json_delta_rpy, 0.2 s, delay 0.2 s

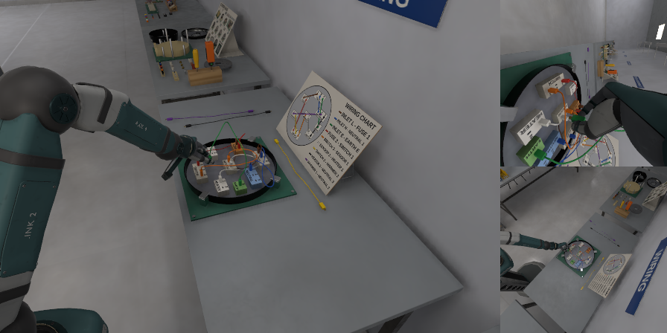R 594 -367 152, 10 -67 -74, 99 16 -1, 2, tips 17 34 124, 16 58 125, 7 45 64. Base. Camera -184 -325 766, 74 -17 -65, -22 -97 0

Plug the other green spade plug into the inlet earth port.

{"arm": {"grip": 0.00}, "base": {"forward": -3.9, "left": 0.0, "turn_left": -0.5}}
